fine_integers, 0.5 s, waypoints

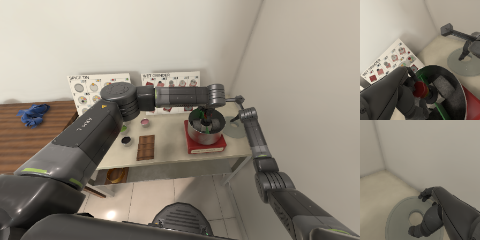R 659 -302 87, 39 24 -89, 51 -86 -1, 76, tips 15 1 125, 24 92 126, 6 92 126, -10 40 66, -22 39 60. L 535 -80 216, 0 -1 -100, -100 -8 0, 29, tips 15 -16 107, 16 -78 108, 6 -43 74, -10 -40 65, -22 -40 58. Base. Head 7 47. Camera 73 8 662, 68 8 -73, 12 -99 0
65912,-30242,8710,-28307,-7722,-6827,7595,1491,125,12450,2407,9249,12551,633,9191,12555,-1025,3991,6595,-2169,3876,5966,53497,-7986,21567,22963,-21301,107,2943,1546,-1611,10683,1601,-7767,10783,613,-4342,7358,-1000,-4041,6487,-2194,-3979,5788,0,0,0,1198,8190

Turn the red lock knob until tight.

65914,-30305,8692,-28310,-7724,-6825,7581,1498,133,12452,2404,9264,12550,630,9207,12556,-1030,3988,6586,-2120,3924,5932,53297,-8123,21518,28827,-12434,-50,2970,1531,-1586,10672,1574,-7739,10781,613,-4341,7366,-1001,-4038,6584,-2094,-3932,5952,-7,8,1,1190,8188
